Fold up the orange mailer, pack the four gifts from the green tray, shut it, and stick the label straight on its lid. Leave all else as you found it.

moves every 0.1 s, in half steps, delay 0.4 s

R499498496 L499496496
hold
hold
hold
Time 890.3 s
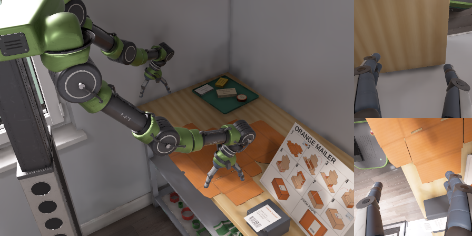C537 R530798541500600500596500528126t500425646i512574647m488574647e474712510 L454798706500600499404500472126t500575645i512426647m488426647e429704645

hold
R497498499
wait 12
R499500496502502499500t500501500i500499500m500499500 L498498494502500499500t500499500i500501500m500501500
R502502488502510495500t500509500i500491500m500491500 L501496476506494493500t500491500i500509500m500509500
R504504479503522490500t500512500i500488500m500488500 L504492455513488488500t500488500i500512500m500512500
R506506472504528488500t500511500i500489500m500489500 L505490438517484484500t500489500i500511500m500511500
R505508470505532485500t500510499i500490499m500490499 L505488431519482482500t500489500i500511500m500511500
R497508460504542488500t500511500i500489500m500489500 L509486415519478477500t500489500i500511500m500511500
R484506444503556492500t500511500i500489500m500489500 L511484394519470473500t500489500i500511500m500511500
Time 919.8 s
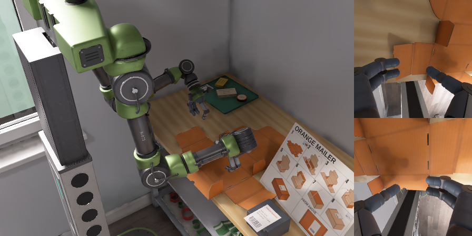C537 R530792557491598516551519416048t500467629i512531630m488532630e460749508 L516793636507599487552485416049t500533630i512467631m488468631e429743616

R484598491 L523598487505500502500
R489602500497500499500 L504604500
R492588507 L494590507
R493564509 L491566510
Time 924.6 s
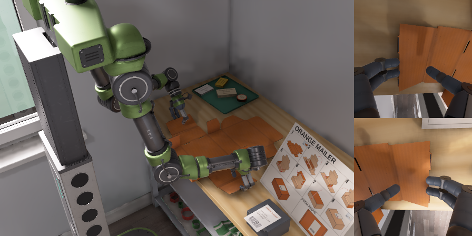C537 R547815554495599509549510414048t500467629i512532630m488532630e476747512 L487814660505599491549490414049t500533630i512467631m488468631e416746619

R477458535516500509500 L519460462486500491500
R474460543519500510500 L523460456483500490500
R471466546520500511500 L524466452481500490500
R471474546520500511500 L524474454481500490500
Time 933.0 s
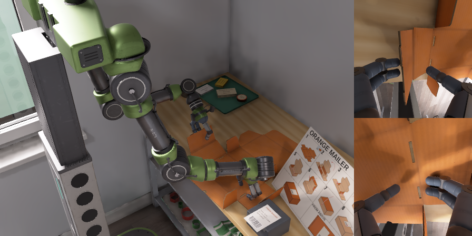C537 R554822548495599510551511415047t500467629i512531630m488531630e484745512 L513797614511598483550479416048t500533630i512468631m488469631e417747608

hold
hold
hold
hold
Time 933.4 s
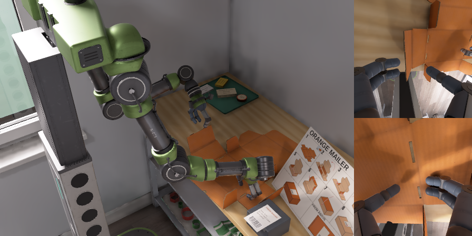C537 R554821548495599510551511415047t500467629i512531630m488531630e484745512 L511782615511598483550479416048t500533630i512468631m488468631e418747609

Ri500505504m500508504
Ri500506504
L501500497
hold
Rm500508503
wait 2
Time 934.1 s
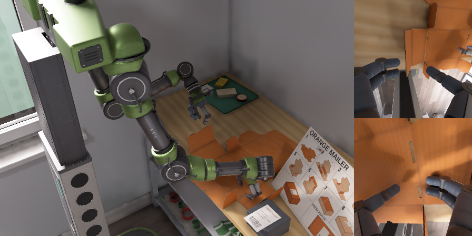C537 R553821548495599510551511415048t500467629i512532631m488532631e484745512 L511781615511598483550479416048t500533630i512468631m488468631e418747609

R489510509i500506503
R480510521
R471510531503502501500
R467512537 L500500500
R464512538501504504500i500499502m500501502
R464512538i500498501m500500502
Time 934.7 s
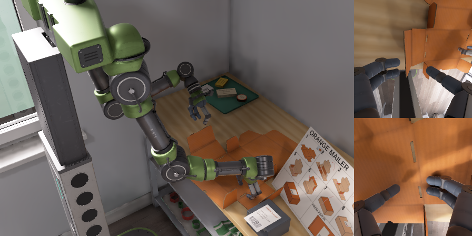C537 R553821549495599510551511414052t500467629i512536631m488536631e483745512 L512781615511598483550480416048t500533630i512468631m488468631e418747609

R463512536i500497501m500499502
R464510534503502503500i500497501m500498502
R473510524i500497501m500497502
Ri500497501m500497502
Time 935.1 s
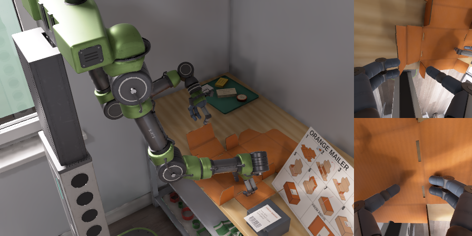C537 R549821555496600509549510413053t500467629i512537632m488537631e479746513 L512781615511598483550480416048t500533630i512468631m488468631e418747609

Rm500497502
hold
hold
R480510519i500499500m500497501 L496500506
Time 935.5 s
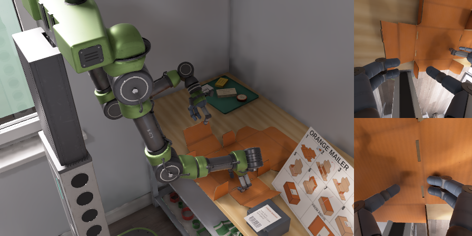C537 R545821559495599509548510413050t500467629i512533631m488534631e476747513 L512781615511598483550480416048t500533630i512468631m488468631e418747609

R467510537 L492502512
R458510551 L488502518
R455508555 L489502520
R453508555 L489502520
R453508554 L489502520
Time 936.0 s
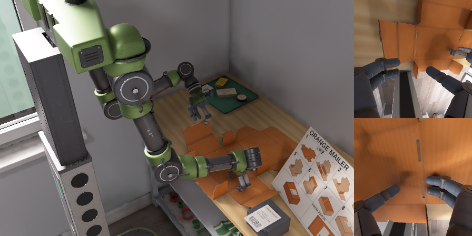C537 R543821562495599509548510413048t500467629i512532631m488532630e475747513 L511781616511598483550480416048t500533630i512468631m488468631e418747609

R454508553 L489502520
R454508553m500501502 L489502520
R455508555 L490502519
R453508555 L489502520500502500500
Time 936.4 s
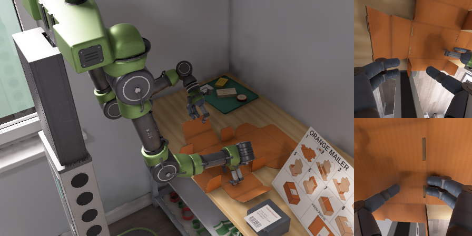C537 R537821571495599509548510413048t500467629i512533630m488531630e472747514 L510781619511598482550479416048t500533630i512468631m488468631e417747609

R453508554i500498501 L490500519
R456504550m500502502 L490500517
R468488532 L492502512
R485468510 L497506503
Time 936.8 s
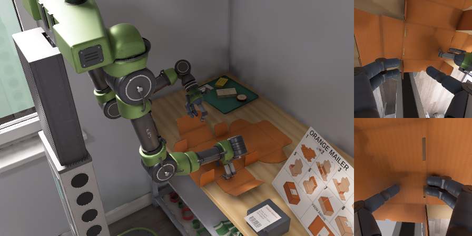C537 R530821580495599509548510413048t500467629i512533630m488531630e470747515 L508782622511598482550479416048t500533630i512468631m488468631e417747610

R508446482 L506522487
R529428458504498500500i500500499m500500499 L514542471
R541424441503496503500i500501499 L520558459
R548426431 L523568456
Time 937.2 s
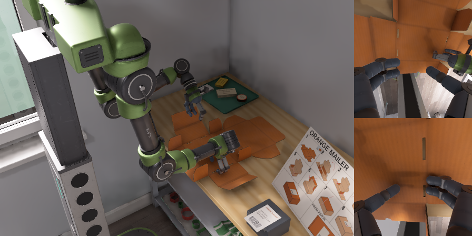C537 R525820586495599510548511413048t500467629i512531631m488532632e468748515 L507782625511598482549479416048t500533630i512468631m488468631e417747610

R553444423501498502500m500500499 L524570458
R558464419500498500500 L521572461
R562484413 L520570464
R563500410497498499500 L516568465
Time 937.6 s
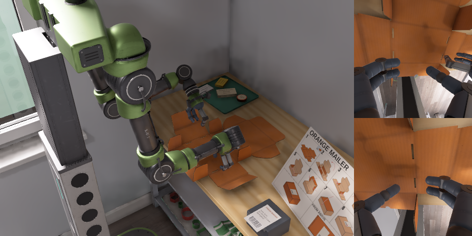C537 R531808578494599512549513414048t500467629i512531631m488532631e468748513 L510791619510598482549479416048t500533630i512468631m488468631e417747609

R556514415 L515568468
R546524428 L515568468
R532536451500500500500 L514568471
R519542471 L512564476
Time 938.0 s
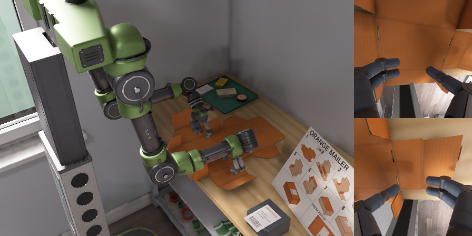C537 R542804563494599512550514415048t500467629i512532630m488532631e472747513 L514803613510598482549480416048t500533630i512468631m488468631e418747608

R507532486 L507544484
hold
R497504499500500500500 L499506496
hold
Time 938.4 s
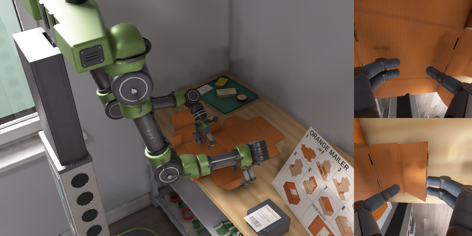C537 R548809554493599512550514415048t500467629i512532630m488532631e477746512 L517815608510598482549480416048t500533630i512468631m488468631e421746608

hold
hold
hold
hold
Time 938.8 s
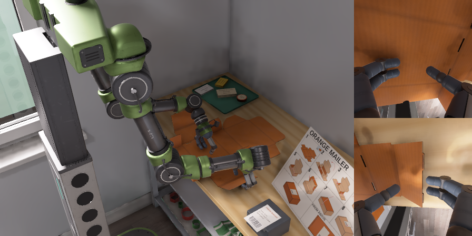C537 R549811553493599512550514415048t500467629i512532630m488532631e478746512 L517818607511598482549479416048t500533630i512468631m488468631e422746608

L496498501
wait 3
R498512501503502501500 L503504501
R498526501506504504500 L506508500500502500500
R500536500509504505500 L510512498500504500500
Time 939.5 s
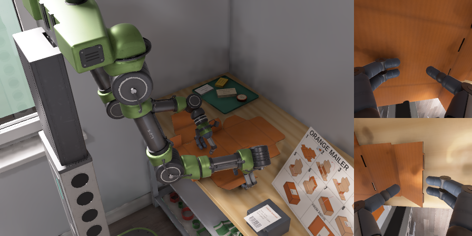C537 R549811553493599512550514415048t500467629i512532630m488532631e478746512 L517818607511598482549479416048t500533630i512468631m488468631e422746608

R498536501510504504500 L512512497
R495524509509502505500 L508514499500504500500
R490512517508502503500 L502514499
R484504526505500502500 L498514501
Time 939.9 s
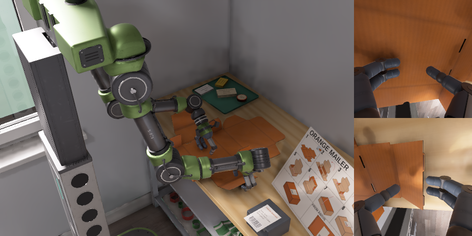C537 R549815553492599515549517414048t500467629i512532630m488532631e479746512 L518819607510598482549479415048t500533630i512468631m488468631e423746609

R481500527505500502500 L498516501
R483486526509500505500 L498516501
R486472525514500507500 Li500498502m500499502
R491458521514500507500 Li500497503m500498503
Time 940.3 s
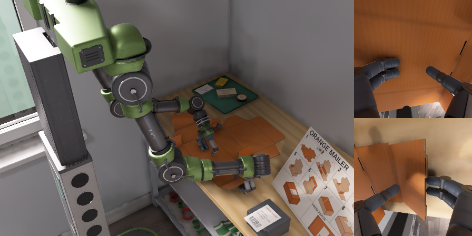C537 R547818556489597520547522415048t500467629i512532630m488532631e480746512 L519821607510598482547480414047t500533630i512469630m488469629e426745609

R492448518514500507500 Li500496504m500497504
R489440522514500507500 Li500495504
R485436528516500509500 Lm500496505
R478436537514500509500 Li500495504
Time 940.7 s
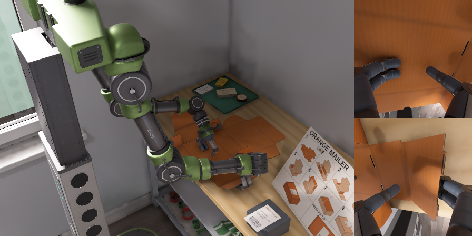C537 R545814560486596525546529416048t500467629i512532630m488532631e479746512 L519821607510598483548481414046t500533630i512470628m488470628e426745609

R474438543514500507500 Li500494505m500496505
R469440551512500508500 Lm500496505
R466444559511500506500i500499500m500499500
R463454569509500505500 Li500493504m500495505
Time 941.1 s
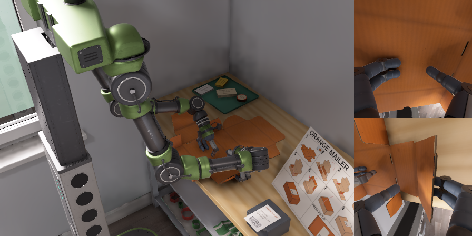C537 R542804564482592534545538419049t500467629i512532631m488533631e478746512 L519821607509598483548481414047t500533630i512470629m488469629e426745609

R459468575508500503500
R457480575 Li500493504
R459490575 Li500493504
R460496572
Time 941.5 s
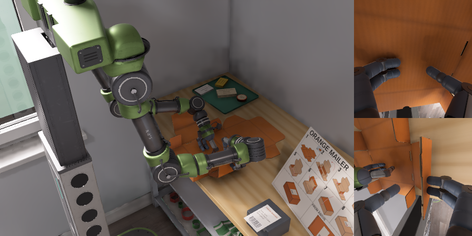C537 R537794574479590539543544422049t500467629i512533631m488533631e475747513 L519821607509598484548481414047t500533630i512469630m488469630e426745609

R464500566m500499500 Li500492504
R476500546
R486500525 Lm500495505
hold
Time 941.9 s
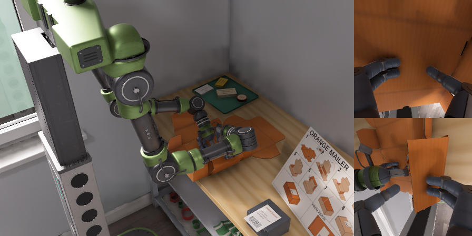C537 R530792586478589541543546422048t500467629i512532630m488532631e472747514 L519821607509598484548481414048t500533630i512469630m488469630e426745609

R501500497 Li500491504m500494505
R516498474 Lm500494504
R529496449
R539494430498500501500
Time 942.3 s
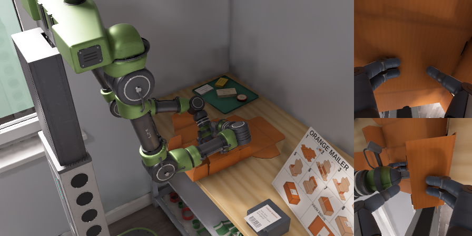C537 R527792592478589541543546422048t500467629i512532630m488532630e471747515 L519821607509598484548481414048t500533630i512469631m488468631e426745609

R542494423 Li500491503
R544492422497500499500 Lm500494504
R545492419495500498500m500501500 Li500490503
R547490419492500497500m500501500
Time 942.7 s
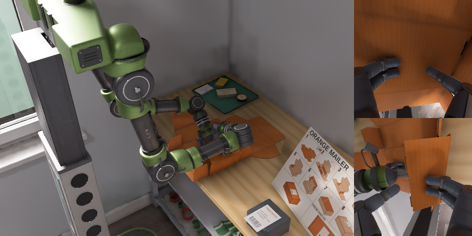C537 R530791585478589541543546423047t500467629i512531630m488531630e472747514 L520821607509598484548481414048t500533630i512469631m488468631e426745609

R547486419489500494500 Lm500494504
R543474425484500491500
R537462436481500490500
R524468458 L496518501
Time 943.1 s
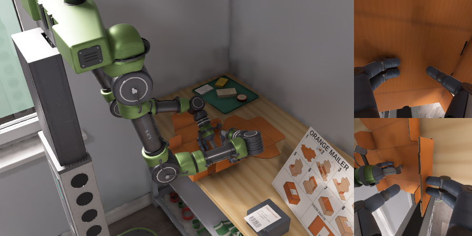C537 R538790572479590539543545422048t500467629i512531631m488532631e475747512 L520821607509598484548481414048t500533630i512468631m488468631e426745609

R511480478
hold
R500498500
hold
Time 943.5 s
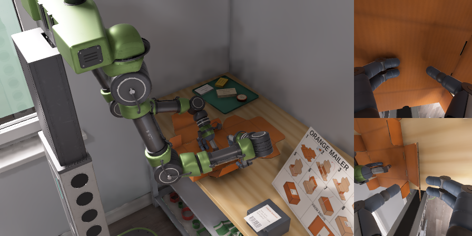C537 R545785560484593532545536418048t500467629i512531631m488532631e478746511 L520821607509598484548481414049t500533630i512468631m488468631e426745609

hold
hold
hold
R501502504 Lm500495504
hold
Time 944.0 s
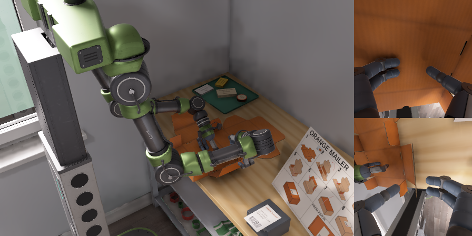C537 R545784559484594530545535418048t500467629i512531631m488532631e478746511 L520821607509598484548481414049t500533630i512468631m488467631e426745609

hold
R499500503
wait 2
R485496532494500496500t500508500i500492500m500491500 L496508501t500491500i500506501m500508501
R474494564489500494500t500502500i500498500m500498500 L496500501t500497499i500501500m500502500
R470494587484500491500t500509496i500493498m500493498 L493490503499500498500t500491496i500507498m500508498
R478496595482500492500t500505500i500495500m500495500 L487478505504500499500t500484492i500514495m500513495
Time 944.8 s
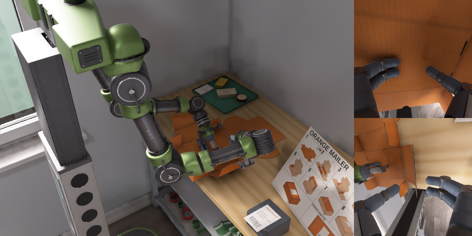C537 R545784559484594530545535418048t500467629i512531631m488532631e478746511 L520821607509598484548481414049t500533630i512468631m488467631e426745609

R503502598479498491500 L477468512514500498500t500480489i500518493m500517493
R528510601475498493500t500503502i500496501m500496501 L466466518523500499500t500483492i500515495m500515495
R548524597475500493500t500504499i500497499m500497499 L461466520530498499500t500506506i500497503m500497503
R554536591476500494500t500511495i500491497m500491497 L461466522529498501500i500493506m500494506
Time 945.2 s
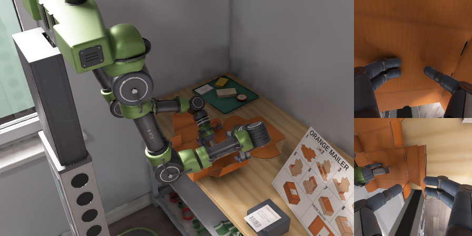C537 R542784569487596524546527416037t500473628i512526630m488527630e477747514 L519820607509598484548481414037t500527628i512472630m488473630e425746609

R549550573479500496500t500503499i500498499m500498499 L470468516522498502500t500512509
R541560553481500497500t500498502i500501501m500500501 L480470510515500500500i500497502m500497502
R531572535484500498500 L489470504
R525574524487498499500 L494472500
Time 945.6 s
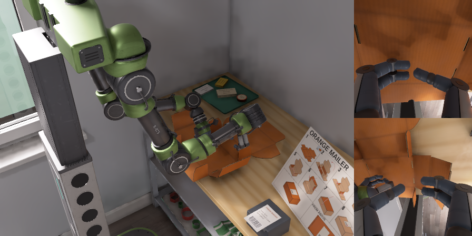C537 R547787586490599510547513413027t500478629i512522630m488522630e487742525 L514814611510599497548492413012t500513624i512484627m488484627e416747606

R514554514491498499500 L497480499
R507528506
hold
hold
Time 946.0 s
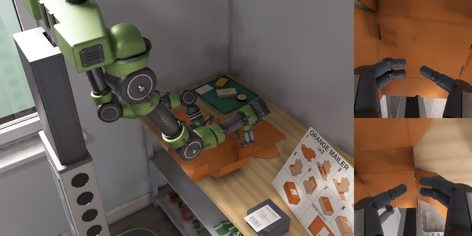C537 R554797595491600498548503412025t500479629i512521630m488520630e496736533 L511809613510599505548500412025t500522629i512479631m488479631e413748605

hold
hold
hold
hold
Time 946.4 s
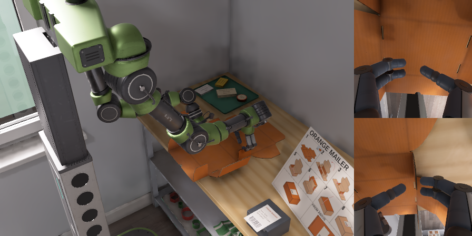C537 R556803596491599495549500413026t500478630i512521630m488520630e498734535 L511808613510599505548500412026t500522629i512479631m488479631e413748605

R497498499
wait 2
R497514499t500504500i500496500m500496500 L497524499
R497528499t500505500i500495500m500495500 L497548499
R497538499t500505500 L497566499
R497540499t500505500i500495500m500495500 L498568501
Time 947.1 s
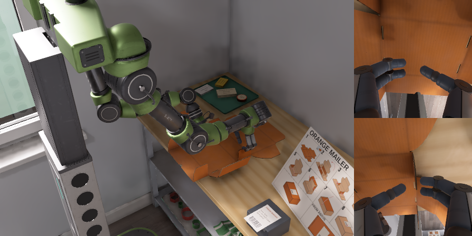C537 R556803596491599495549500413026t500478630i512521630m488520630e498735535 L511808613510599505548500412026t500522629i512479631m488479631e413748605

R497532499t500505500i500495500m500495500 L498556501
R497522499t500505500i500495500m500495500 L498540501
R497514499t500505500i500495500m500495500 L497528499
R497510499t500505500i500495500m500495500 L497524499
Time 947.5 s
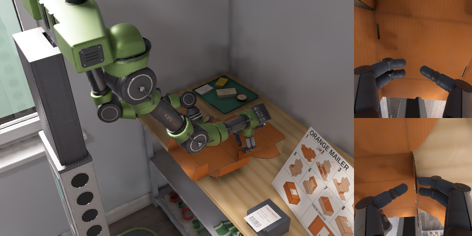C537 R556807596491599495549500413017t500483630i512517630m488516630e499734536 L511815613509599505548500412026t500522629i512479631m488479631e414748605

Rt500505500i500495500m500495500
Rt500505500i500495500m500495500
Rt500500499i500498500m500501500 L496518501501498502500t500502502m500500502
Rt500507495i500495497m500495497 Lt500502503
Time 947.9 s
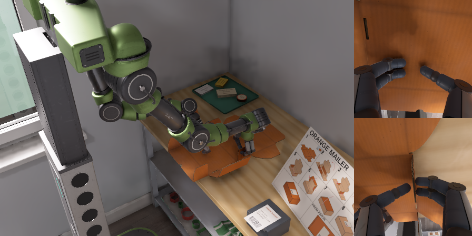C537 R555811596491599495549500413006t500489630i512511630m488511630e500733536 L511822613510599505548500412025t500521628i512479631m488479630e415747606

R500502500t500514489i500490493m500490493 Lt500503503m500500503
Rt500519485i500486491m500486491 Lt500501502i500501500m500500502
Rt500517486 Lt500499501i500503499m500501501
R498498501i500486491m500486491 Lt500497500i500504499m500502501
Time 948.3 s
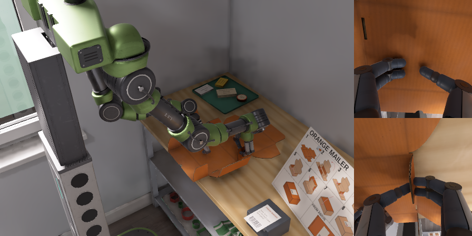C537 R555812596491600495549500413000t500491629i512508631m488508630e500733536 L511822613510599505548499413025t500521627i512479631m488479629e416747606

R487494494t500516487
R474488489 Lm500502501
R461486483
R453488480 Lt500500502i500499500
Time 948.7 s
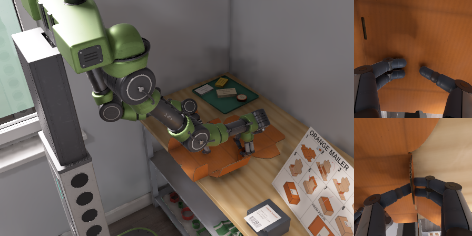C537 R556812595492600495548500413000t500493628i512508630m488508630e500733536 L511822612510599505548500412023t500520627i512481630m488479628e416747606

R450492477 Lt500502503m500500503
R451496479 Li500498501
R462498487 Lt500505504i500497501m500499503
hold
